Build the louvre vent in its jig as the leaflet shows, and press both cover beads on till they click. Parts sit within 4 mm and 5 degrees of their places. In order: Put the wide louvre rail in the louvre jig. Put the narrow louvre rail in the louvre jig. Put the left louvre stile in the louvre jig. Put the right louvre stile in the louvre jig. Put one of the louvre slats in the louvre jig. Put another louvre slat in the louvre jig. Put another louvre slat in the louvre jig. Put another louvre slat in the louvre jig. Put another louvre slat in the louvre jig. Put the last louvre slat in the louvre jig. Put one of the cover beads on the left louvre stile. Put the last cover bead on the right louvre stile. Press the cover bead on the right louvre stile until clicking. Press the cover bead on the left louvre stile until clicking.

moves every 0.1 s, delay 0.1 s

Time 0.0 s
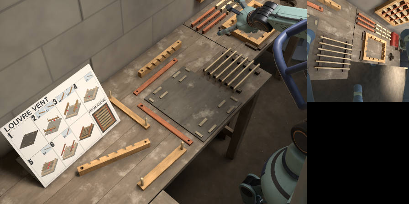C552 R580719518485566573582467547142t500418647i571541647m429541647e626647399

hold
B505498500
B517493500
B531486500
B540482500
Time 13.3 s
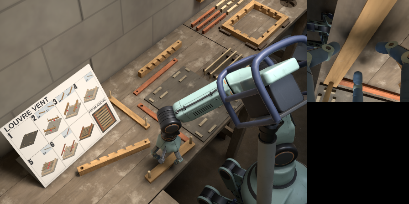C552 R513807420504600504434500575067t500459646i536521647m464521647e588707433

R500508500
R501509500
R501509500
R500508501
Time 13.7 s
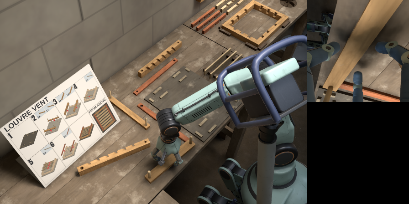C552 R514811420505600504434500575067t500459646i536521647m464521647e587708433

R500506501
hold
hold
hold
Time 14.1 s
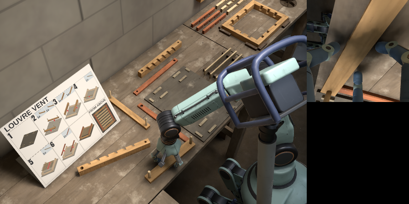C552 R514813420505600504434500575067t500459646i536521647m464521647e586708433

Rt500512500i490494500m511494500
hold
Rt500512500i489494500m511494500
Rt500501499i498498499m502498499
Rt500504498i496496498m504496498
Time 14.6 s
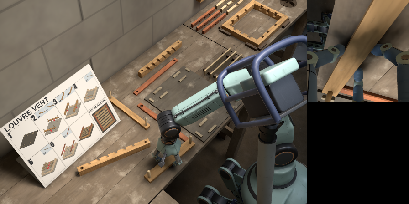C552 R514813420505600504434500575047t500468647i526517647m474517647e586708433

Rt500507497i494494496m506494496
R500495500i495495498
R501486501500500501500t500510497i495494498m505494498
R508478507500500505500t500509498i497494499m503494499
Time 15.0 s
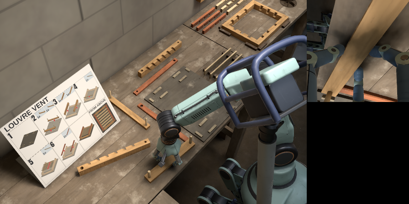C552 R514812420505600504434500575044t500468646i524515645m476515645e586708433

R519473518500499510500
R529476528501498516500m502494499
R536484533502498520500
R538491535504498519500
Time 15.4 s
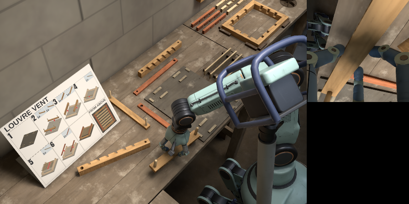C552 R521802427489599504434490574043t500467647i524515646m477515646e606703436

R537495536506498514500i494495498m506495498
R537498536506499508500
R537499537506499501500
R536499537505499495500
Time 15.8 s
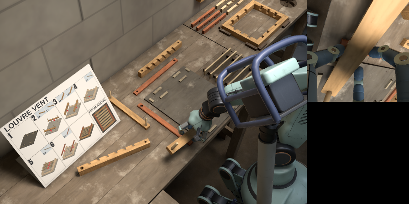C552 R537800443467594509436470571041t500467647i522515645m478515645e636703431

R535499538502499489500i498495498m502495498
R535500538499499484500
R534501538495498481500
R533505538492498481500
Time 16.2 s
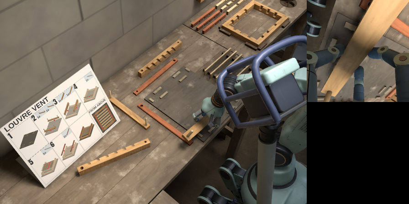C552 R553799460479597512431477569041t500467647i521515645m479515645e638703418

R531510536491499484500i499494499
R524514527492500489500
R513517515496500494500m501494499
R505514506i496496499m503496499
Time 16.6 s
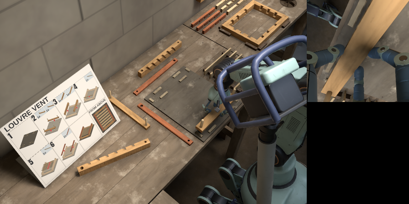C552 R567804475501600498427502568041t500467647i522515645m479515645e618701419

R502507502
hold
hold
hold
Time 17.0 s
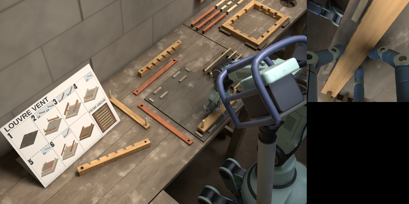C552 R568807476503600499427503568040t500468647i521516645m479515645e617701420

R499503499499499500500
R499506499
R500508500i498494498m503495498
R500509500
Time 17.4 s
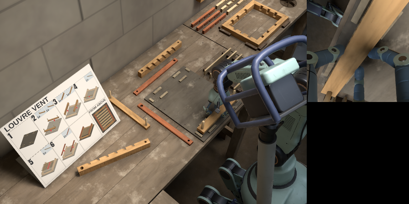C552 R568810475503600498426503567040t500468647i521515645m479515645e616701421

R500508500
R500506500
R500503500
hold
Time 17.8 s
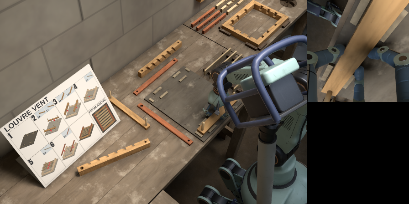C552 R568812475502600498426503568040t500468647i520515645m480515644e615701422

hold
R500501500499500501500t500504499i499498500m501498500
Rt500501500i500500501m500500501
R500500500500500500500t500498500i502501500m498501500
R499497499t500496500i504501500m496502500
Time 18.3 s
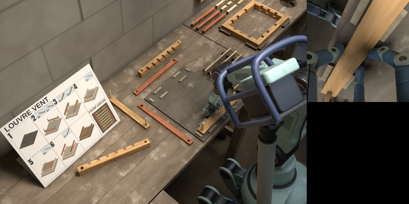C552 R568812475502600497426503567041t500467647i521516645m479516645e614701422

R498489500500499500500t500490499i512505500m488505500
R494482504500497500500t500492499i513505501m488504501
R481479511500491500500t500496500i510503501m490503501
R467480517500484500500
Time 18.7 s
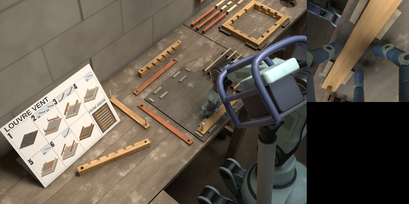C552 R566808476502600497425503566060t500458646i530520646m470520645e615701421

R458483520500481500500
R453485520499479501500t500501500
R451488518499478501500
R451491515500479501500m499500501
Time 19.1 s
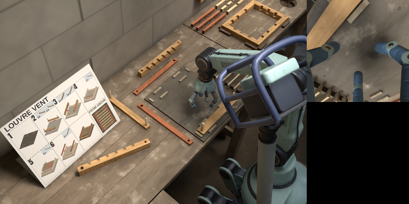C552 R549800484503600497410504543066t500458647i535520646m465521646e607703431

R450493513500479501500
R449494511500478502500i501500500
R448497507500478502500
R448499504500478501500
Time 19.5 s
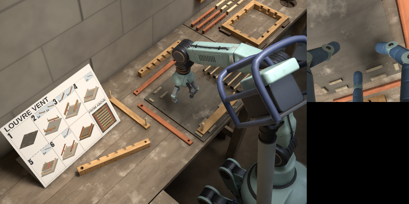C552 R527796490503600497401503511067t500458647i535520646m464521647e593708443

R448501502500477501500
R447503499501477502500
R448505495501478502500
R450507491500477502500
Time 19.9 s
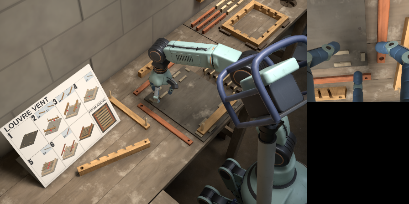C552 R503796491503600498403502476067t500458647i536520646m464521647e576716450

R450509488500477501500
R451511485500477501500
R454515482500478502500
R460517482501480502500
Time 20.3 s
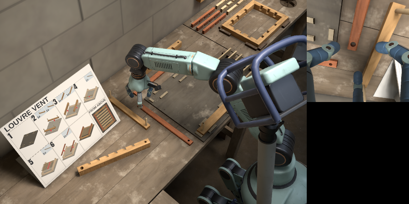C552 R481800485503600499417501444067t500458647i536520646m464521647e560729452

R474516487501486501500
R485514492500492501500
R494507496
hold
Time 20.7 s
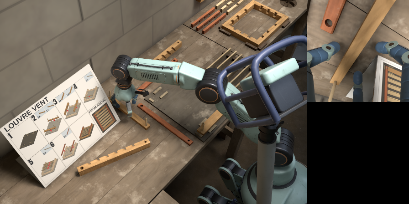C552 R468808479501600500432501426067t500458647i536520646m464521647e550739451

R500500500
hold
R500501501t500504500i497498501m503498500
R501504501t500510498i488493498m512492497
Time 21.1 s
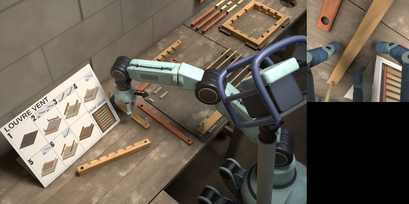C552 R468808479501600500432500427066t500459647i535520647m465521647e550739451

R501509502t500503500i497499500m503498500
R500510501t500512497i486492496m514492496
R500509500t500498501i504502501m496502501
R500509500t500496501
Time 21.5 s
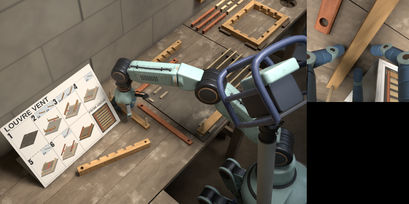C552 R469811479501600500432500427043t500469645i525514645m475514645e550739451

R500510500
R500508500
R500505500i501501500m499501500
R500503500
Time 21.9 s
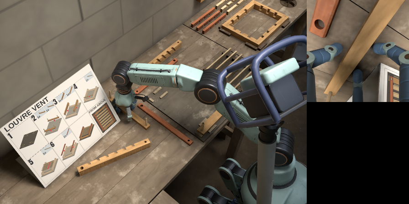C552 R469815479501600500432500427058t500463647i532518647m468518647e550740451

hold
hold
hold
Rt500512500i490494500m510494500
hold
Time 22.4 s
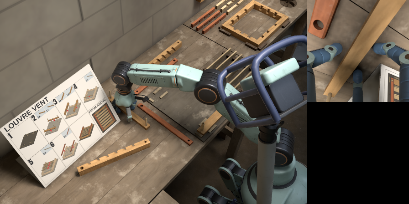C552 R469816479501600500432500427058t500463647i532518647m468518647e550740451

Rt500513500i489494500m511494500
Rt500508500i492495500m508496500
Rt500502498i497498498m503498498
Rt500504497i496496497m503496497
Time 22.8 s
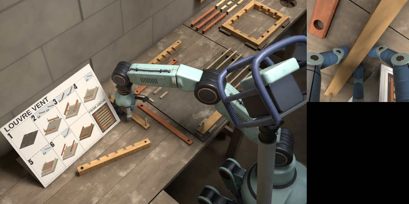C552 R469815479501600500432500427034t500475648i521513647m479514647e550740451

R501495500500501500500i498496497
R501485500500503501500t500509497i495495498m505495498
R505477504502507505500t500509498i496495499m504495499
R513472510504513510500
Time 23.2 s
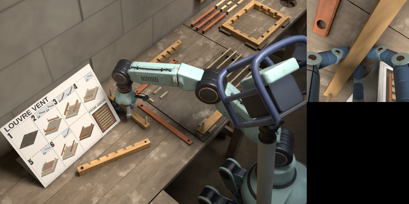C552 R469811479499600500430499429032t500475646i519512645m481513645e550739451

R521473515505517514500
R524480518505518517500
R525487519505519518500i498494498m502494498
R525491519504520517500
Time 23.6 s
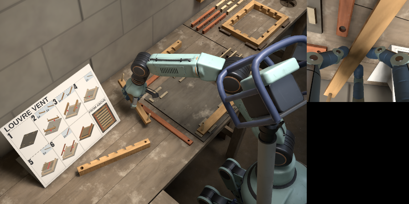C552 R477802487478597510415486449031t500475647i519512646m481512646e567722449

R526494520502522516500
R527496522499523513500
R527497523496524510500i499494499m501494499
R527498523494524507500
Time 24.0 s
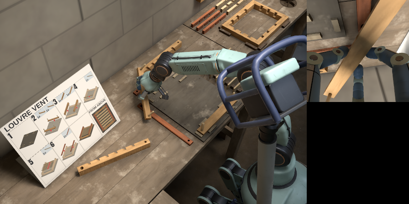C552 R490799498462590522408465484031t500474647i519512646m481512646e585711445

R527499524492525503500
R526500524490524499500
R524500523488523495500
R522500521487521491500
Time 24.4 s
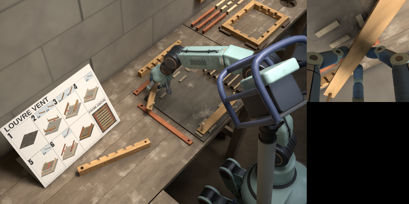C552 R500799507468592523409464518031t500474647i519512646m481512646e587710445

R522502521486520489500
R522504522486519487500
R522508523486518487500
R522513523488518487500
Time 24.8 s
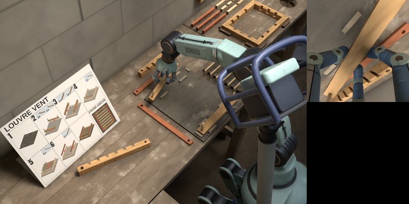C552 R511800516490599509415487551031t500474647i519512646m481512646e582715453

R519517518491515490500
R511519510495510495500
R504515504498505498500
hold
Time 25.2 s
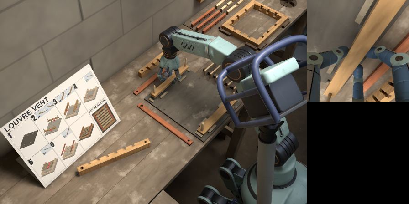C552 R518807522502600498426503567031t500474647i519512646m481512646e576723463

hold
hold
hold
R500503499
R501506499
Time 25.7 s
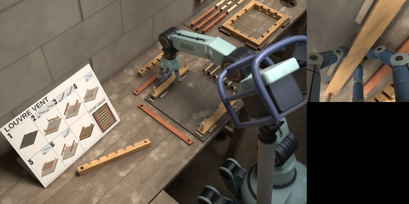C552 R518808522503600497427504568031t500474647i519512646m481512646e575724464

R501508500499500500500
R500509500
R499508500
R500506500
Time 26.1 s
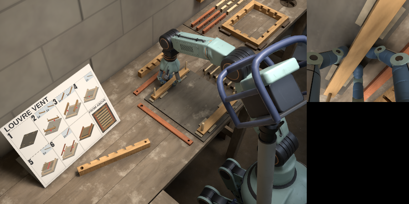C552 R518812522503600497427504568031t500474647i519512646m481512646e575724464

hold
R500501500
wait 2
Rt500507497i499496499m501496499
R500499500t500502499i500499500m500499500
Rt500499500i501501500m499501500
R500497500t500497500i503502500m497502500
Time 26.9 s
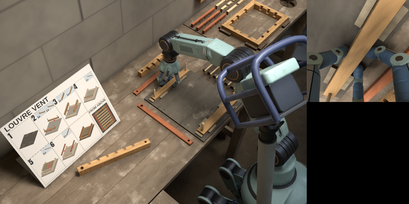C552 R518813522503600497427504568032t500474647i519512646m481512646e574725464

R500489501501500501500t500495500i505502500m495502500
R500479503503500502500t500489499i511505500m489505500
R498472513509500508500t500493499
R495471525515500514500
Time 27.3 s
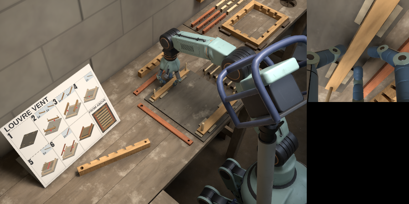C552 R517807524499600500426499568049t500465647i527516646m473516646e578721462

R492479537517500515500
R490488546515500514500
R488495550509500508500
R488498551504500503500
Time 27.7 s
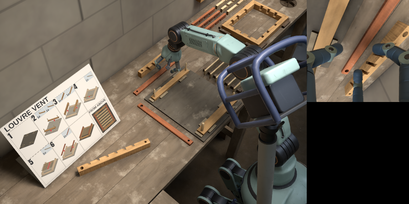C552 R514799539480596520429472565056t500464646i531518646m469518646e581719461

R487502551500500501500
R488504546497500500500
R492508532
R495511518
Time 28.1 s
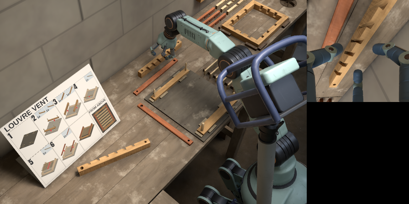C552 R508799560478595521430470565056t500464646i531518646m469518646e573735477

R498506508
hold
hold
hold
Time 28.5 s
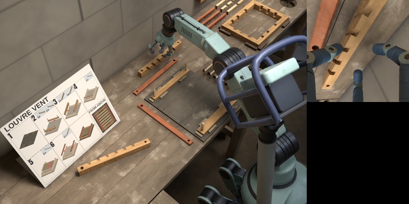C552 R507802565478595520430470565056t500464646i531518646m469518646e572741482

R500505500500499501500
R500510500
R501513501501500500500
R500513500
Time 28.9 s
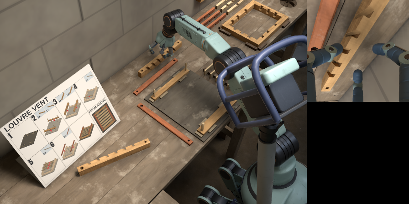C552 R507804565477595520430470564056t500464646i531518646m469518646e572740481

R500515500500500500500
R500515500
R500513500
R500508500
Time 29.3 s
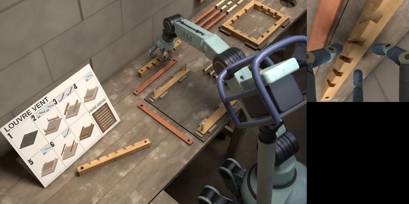C552 R507810565477595521430469564056t500464646i531518646m469518646e571741482

R500505500
hold
hold
hold
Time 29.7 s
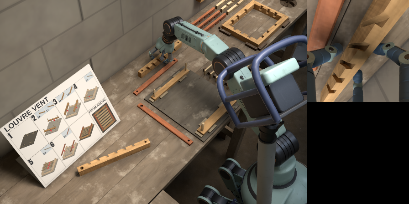C552 R507813565477595521430469564056t500464646i531518646m469518646e571741482

Rt500511500i490494500m509494500
hold
Rt500512500i490494500m510494500
Rt500509500i490494500m510495500
Rt500501499i499499499m501500499
